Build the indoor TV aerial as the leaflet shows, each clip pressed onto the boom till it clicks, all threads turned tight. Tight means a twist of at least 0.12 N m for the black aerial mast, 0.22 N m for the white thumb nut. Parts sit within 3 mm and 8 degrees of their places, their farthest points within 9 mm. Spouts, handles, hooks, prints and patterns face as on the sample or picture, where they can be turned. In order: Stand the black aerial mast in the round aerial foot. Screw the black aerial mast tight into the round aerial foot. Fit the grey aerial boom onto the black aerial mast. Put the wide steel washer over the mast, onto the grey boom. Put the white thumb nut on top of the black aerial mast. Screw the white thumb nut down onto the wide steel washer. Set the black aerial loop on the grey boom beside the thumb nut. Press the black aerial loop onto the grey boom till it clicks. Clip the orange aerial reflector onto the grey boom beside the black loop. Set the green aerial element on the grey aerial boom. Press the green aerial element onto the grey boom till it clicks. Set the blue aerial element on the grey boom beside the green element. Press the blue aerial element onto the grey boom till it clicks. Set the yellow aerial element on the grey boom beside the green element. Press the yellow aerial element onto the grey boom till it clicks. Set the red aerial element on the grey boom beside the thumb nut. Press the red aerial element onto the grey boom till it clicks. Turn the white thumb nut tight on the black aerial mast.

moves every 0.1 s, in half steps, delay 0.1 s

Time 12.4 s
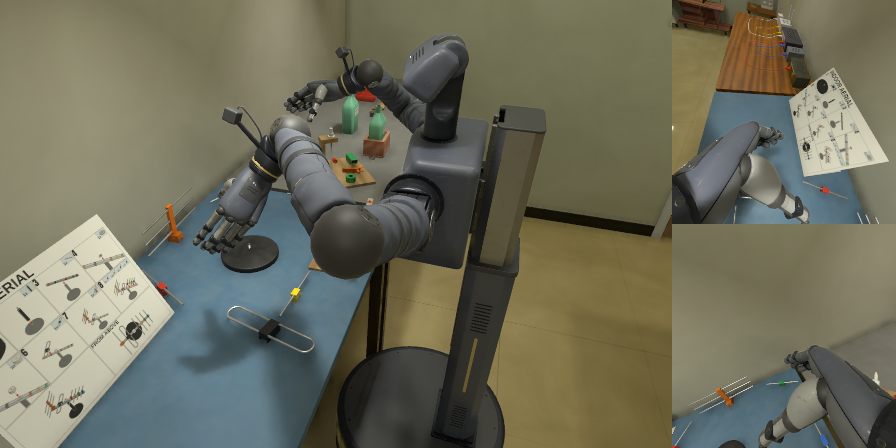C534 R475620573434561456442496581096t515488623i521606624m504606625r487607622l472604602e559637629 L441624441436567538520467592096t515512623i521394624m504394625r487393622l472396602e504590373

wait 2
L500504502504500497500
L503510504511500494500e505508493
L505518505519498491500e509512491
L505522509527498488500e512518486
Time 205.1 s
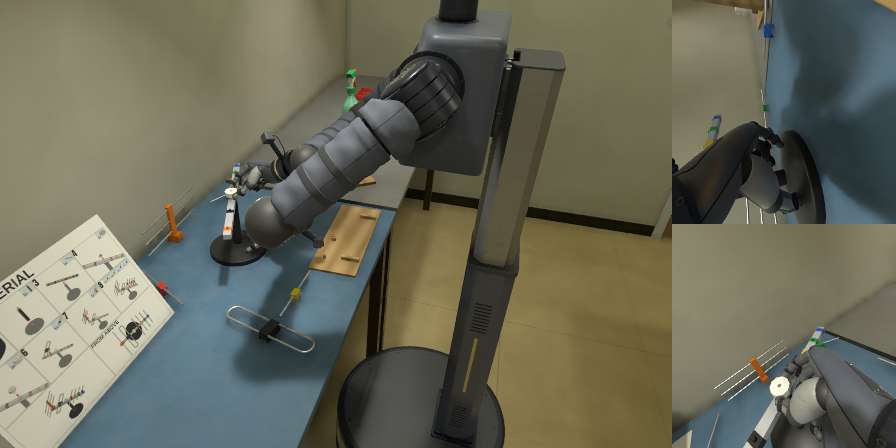C534 R434654519426561471464501593010t511534623i517572626m506545563r490541557l478541551e519626577 L442694520425566496506502400047t512495624i515410625m506457574r491460566l479461560e470620430

Rt513536482r500501499 Li510502501
R495506505502502500500t511528488i504465487
R493506505502496500500t504510497i501487497
R493506507500488500500t500499500i501501500r500499500 L499536492
R493506507500484498500t500498500i502502500 L499532494i510503502
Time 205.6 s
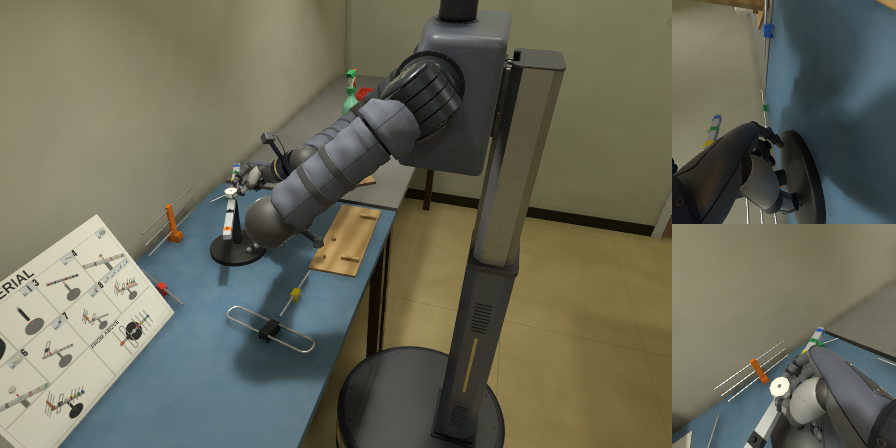C534 R434654519426561470462500593011t511533623i515572626m506545563r490543556l478542551e520626578 L442694520425566496506502400047t512495624i515410625m506457574r491460566l479461560e470620430

R491506505500484498500t499498500i500504500 L499524494t513496501
R491504505500486500500t500497500i500504500 L499518496
R494504503500488500500t502487501i499507500m500499505r500499504l501498502e501488522 L499514496i508503501
R496504503500486500500t504485501i499503500m500498507l500498505 L502510498t509495500
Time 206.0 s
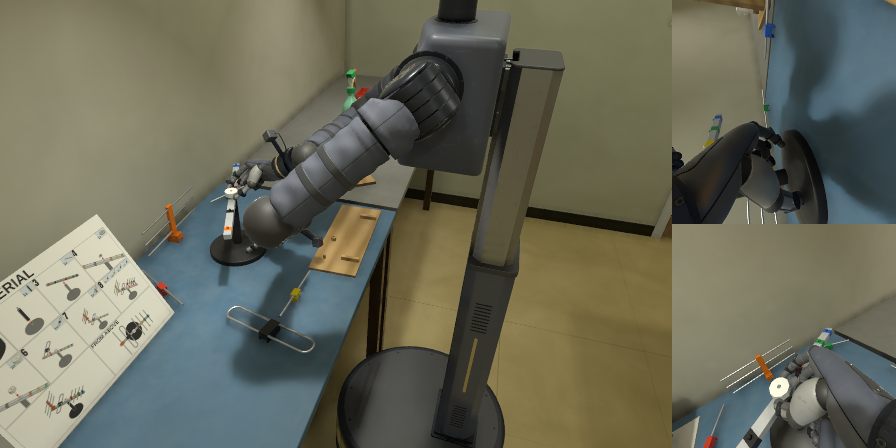C534 R434654519431561462452500588017t511528623i517576626m506545563r490542556l478542551e521624583 L442693520425567497506502400047t515496625i518410626m506457574r491460566l479461560e470619429

R494502503500482500500i499499500m500498508r500499507l500499504 L504504499
R497502505500480500500t502496500m500500506l500499506 L520496499t506496500i504503500
R499502504500478500500t501501500m500501504r500500504 L538488496t503497500i502503500e498496498
R501502504500482500500l501499504 L549482478t499500500i499502500e499494480
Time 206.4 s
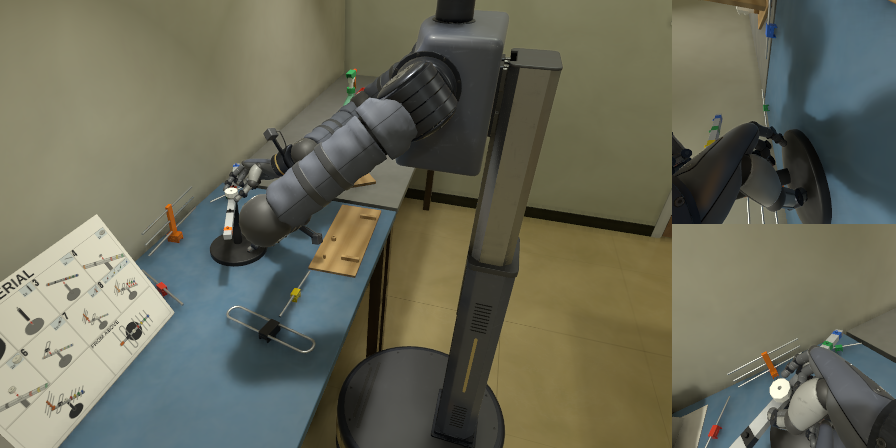C534 R433655520436561454442500581031t515514624i516578626m506542571r490540563l478540556e522622588 L443692520427568496506500400044t522493625i522411626m506456574r491460566l479461560e469618429

R500500502500486500500r500500502 L550476458t493503500i494499500e504492459
Rm500500501 L552480431t493504500i493498499e513492437
L550482414e517486423
Rr500500501 L547482406i497499499e520480416
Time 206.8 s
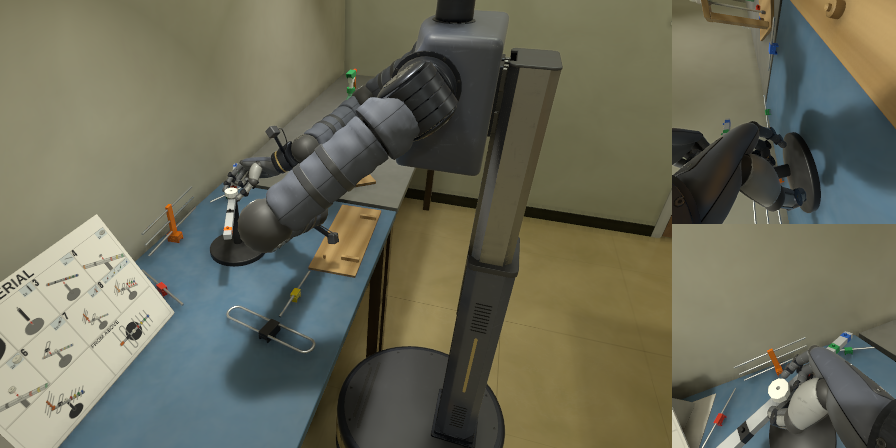C534 R433655520441561448434500575029t515516624i516577626m506544574r490540565l479539559e523619592 L454687512427568495506499400045t518494625i518412626m506456574r491460566l479461560e470617420

L545480406t499501500e524476416
L541478407e528470415
L536476406e532462414
L534472406e536456416
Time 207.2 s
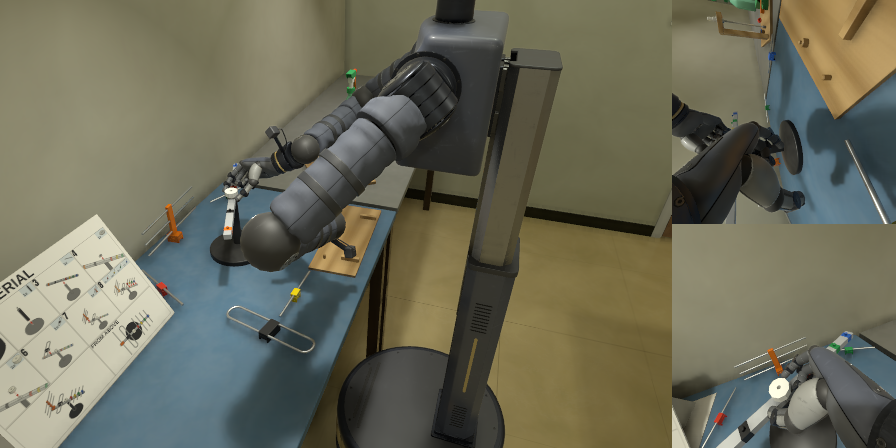C534 R433655520441561448434500575029t515516624i516577626m506543574r490540566l479539560e523619592 L463683491427568495505499400047t516496625i515411625m506456574r491460566l479461560e475611402

L537474410e540454419
L534478418e540456429
L530482431e538460442
L526486446e532466457
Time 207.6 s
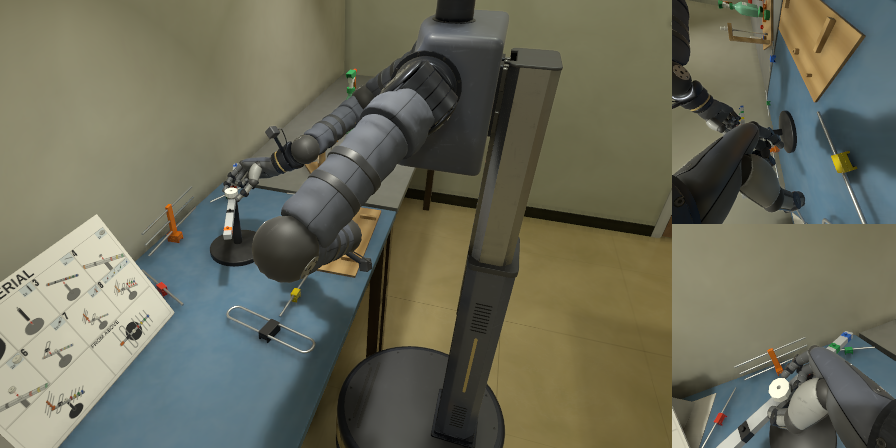C534 R433655520441561448434500575029t515516624i516577626m506543574r490540566l479539560e523619592 L471677472427568495506499400047t516496625i515411625m506456574r491460566l479461560e483602385

L518490461
L509496478
hold
L500500500
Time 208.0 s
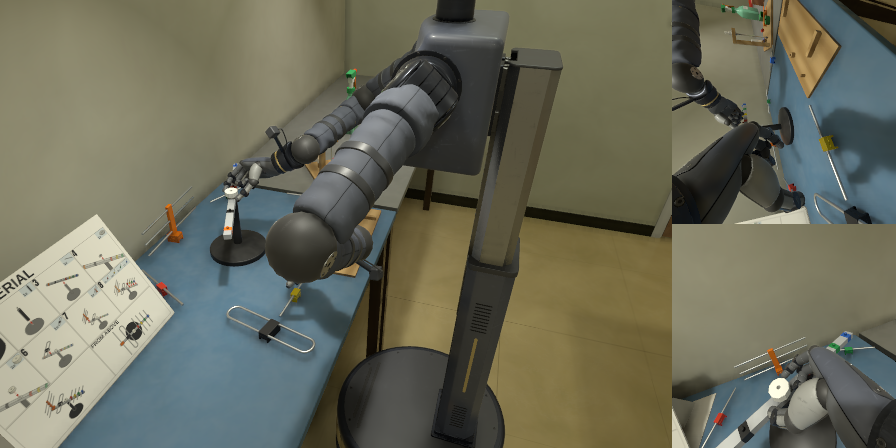C534 R433655520441561448434500575029t515516624i516577626m506543574r490540566l479539560e523619592 L475675463427568495506499400047t516496625i515411625m506456574r491460566l479461560e489596378

R500500500
hold
hold
hold
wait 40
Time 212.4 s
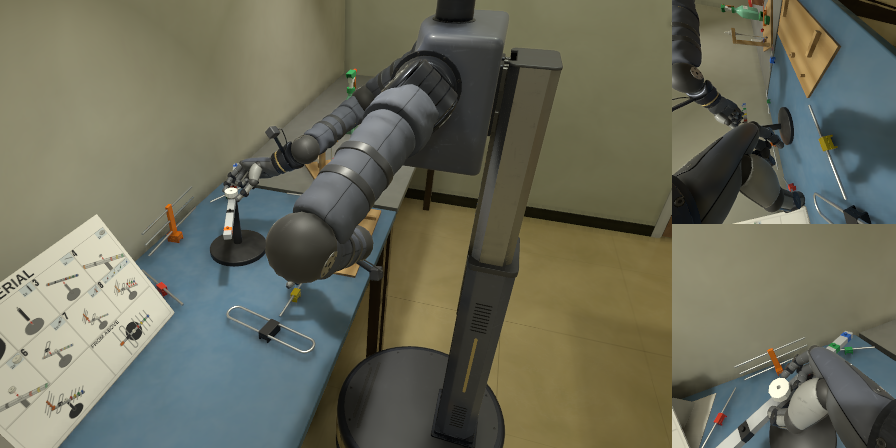C534 R433655520441561448434500575029t515516624i516577626m506543574r490540566l479539560e523619592 L475675463427568495506499400047t516496625i515411625m506456574r491460566l479461560e489596378

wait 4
R500500500500498500500t500503500i499495499
Rt500505500i499494499
Ri500494499
R500498500t500504500i500495500
Rt500504500
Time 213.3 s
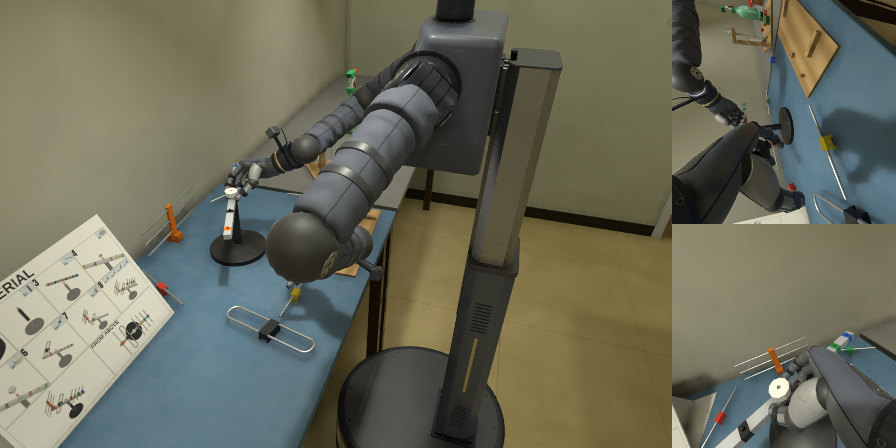C534 R433655520441561447433500574022t515521624i515571625m506543574r490540566l479539560e523619593 L475675463427568495506499400047t516496625i515411625m506456574r491460566l479461560e489596378

Ri500497500
Rt500504500i500496500
R500498500t500504500i500495500
R500490500t500504500i500501500
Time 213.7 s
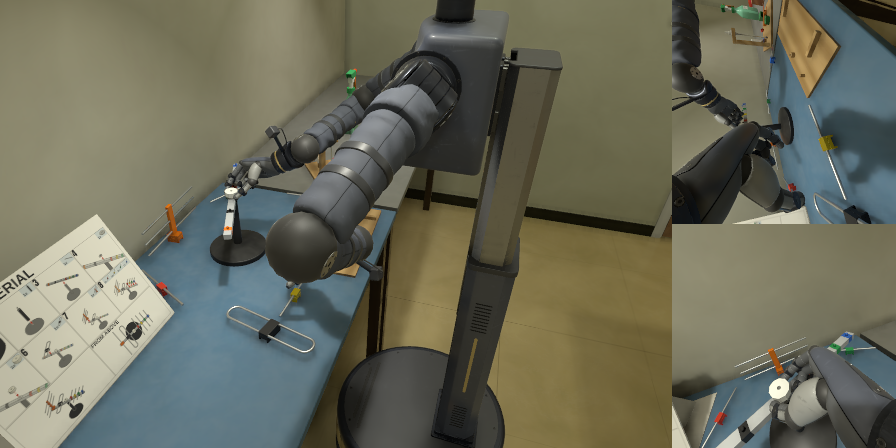C534 R433655520441561447433500574017t515524624i515569625m506543574r490540566l479539560e523619593 L475675463427568495506499400047t516496625i515411625m506456574r491460566l479461560e489596378

R502480500t500506499i501493499
R504476499500496500500t502522493i503477492m500500498r500500498l500501498
R506482499500492500500t504535486i506463484m500500497r500500497l500500497
R514490498500482500500t504534485i506465483m500500497l501500497e504480526
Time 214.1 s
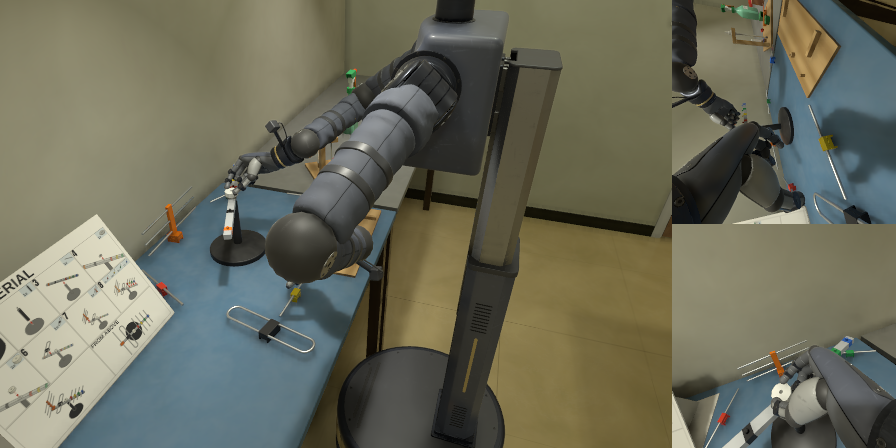C534 R433651520442561446432500573006t515532623i515562624m506543573r490540565l479539559e523618594 L475675463427568495506499400047t516496625i515411625m506456574r491460566l479461560e489596378

R518496497500472500500t503528488i505471487m500500497r500500497l501500497e510474537
R522496497500466500500t503530487i505471486m500500497r500500497e514472540
R524498496500466500500t503533484i505468483m500500497l500500498e514470536
R522496497500470500500t503535483i505466481m500500497r500500497l500500498e513472532
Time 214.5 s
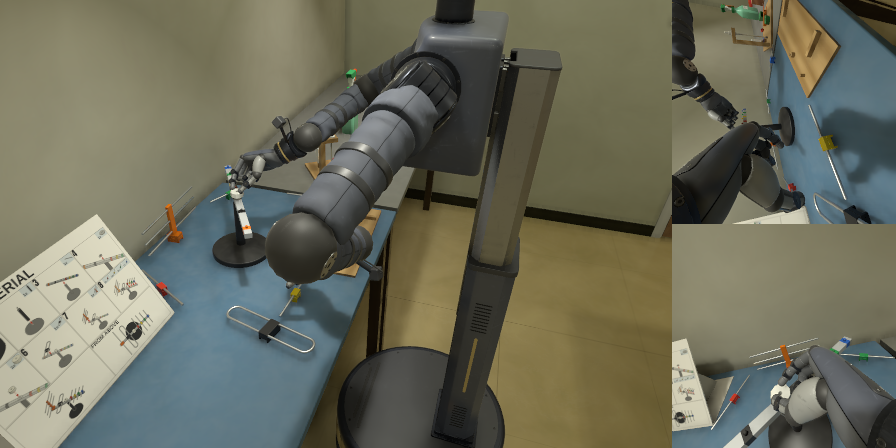C534 R438651518455562436418500558005t516532623i517561625m506544569r491540561l479539555e524613600 L475675463427568495506499400047t516496625i515411625m506456574r491460566l479461560e489596378

R520498497498474500500m500500497l500500498e508474525
R514498496498480502500m500500497r499500497l500501498e505480518
R510502499500486500500e504488512
R506508499500492500500t504535482i506467481m500500497r500501498l500501499e503498504
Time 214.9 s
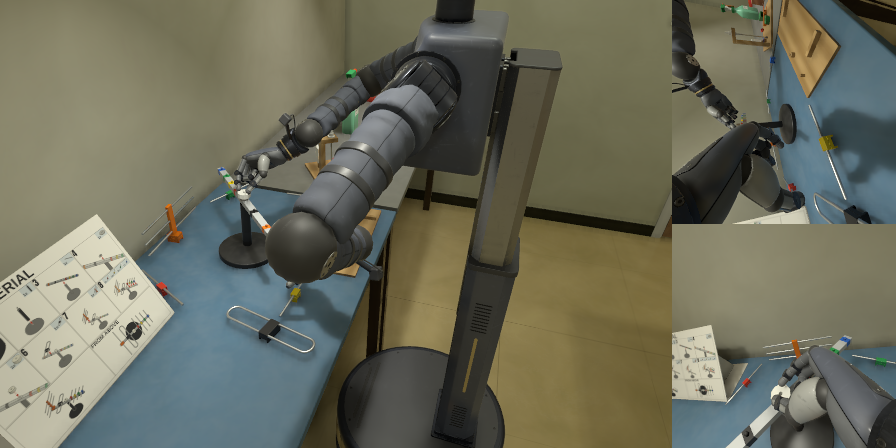C534 R442650517466561428409500543005t516532624i517561625m506544566r490540558l479540553e526608605 L475675463427568495506499400047t516496625i515411625m506456574r491460566l479461560e489596378

R504516501502496500500
R502520502
R504524501m500501499r499501499l500501499
hold
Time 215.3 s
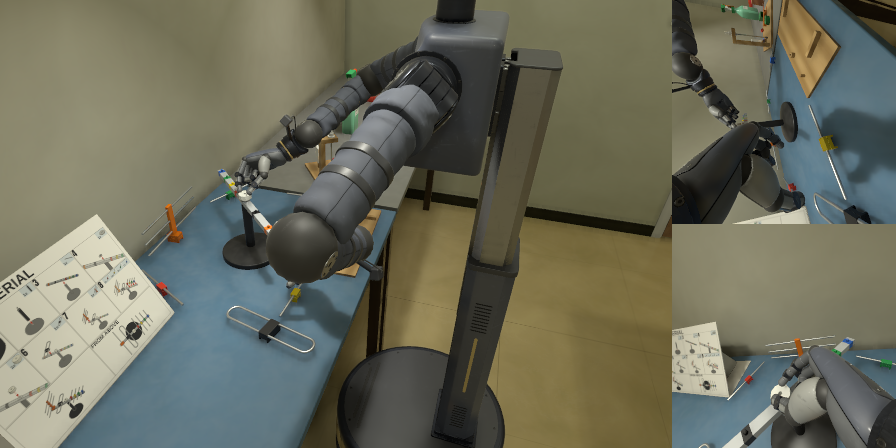C534 R442651517468561427408499540005t517532623i517561625m506544563r491541557l479540552e527608606 L475674463427568495506499400047t516496625i515411625m506456574r491460566l479461560e489596378

R502524502
Rm500501500r500502499l500501499
hold
hold
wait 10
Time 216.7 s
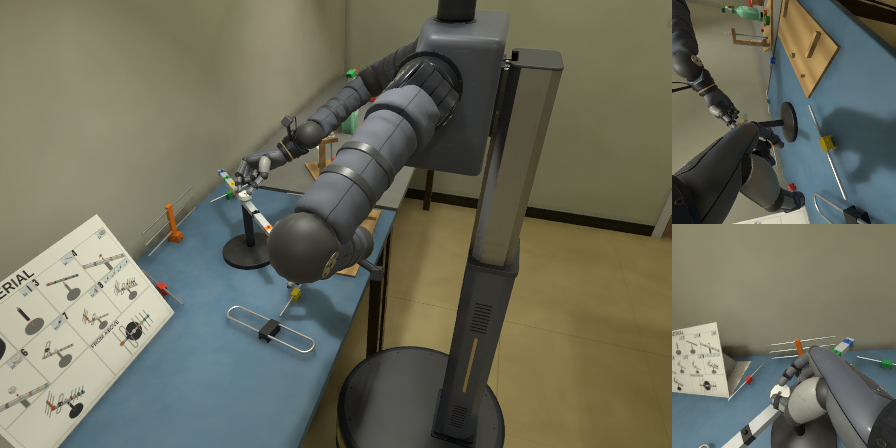C534 R442652517468561427408499539006t518532623i517561625m506545563r490543556l478542550e527608606 L475674463427568495506499400047t516496625i515411625m506456574r491460566l479461560e489596378

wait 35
R502516500t502532485i505469484
R502510500t501528488i504472486
R502504500t500519493i502481492m500499503r500499502l500499501
R502500500t498499500i499500499m500498507r500499504l501498506
R502498500t498486501i499514501m500499506r500498508
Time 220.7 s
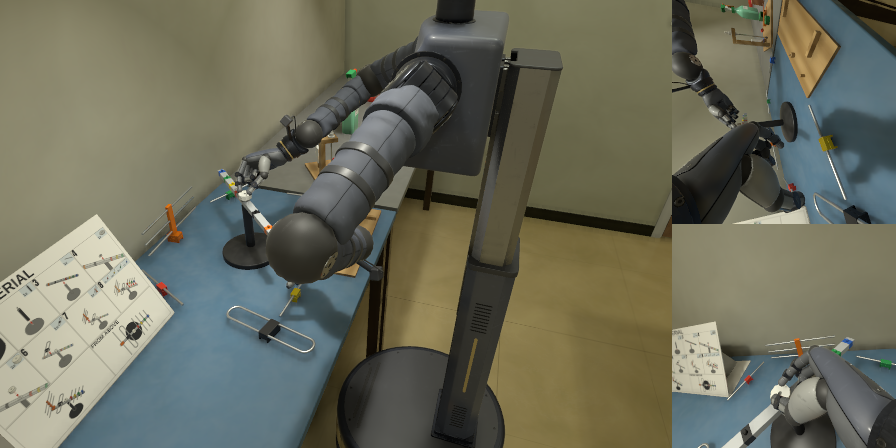C534 R442651517468561428408499540006t517532623i517561625m506545563r490543556l478542551e527608606 L475675463427568495506499400047t516496625i515411625m506456574r491460566l479461560e489596378

Rt498483501i499517501m500500508r500499505l501498507
R502496502t498481501i499517501
R500490502t500492500i500507500m500500505r500500502
R501478504t500499500i500501500
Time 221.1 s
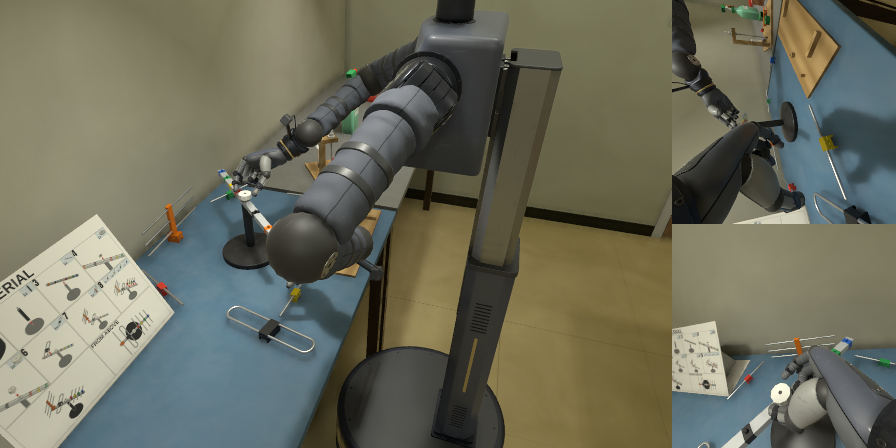C534 R443651517469562428408500540028t515517625i515577625m506544572r490541563l479539558e527607606 L475674463427568495506499400047t516496625i515411625m506456574r491460566l479461560e489596378

R503470508i500498500r500500502l500500501
R503468510t500502500r500500502
R503472508e498476512
R503482504r500499501
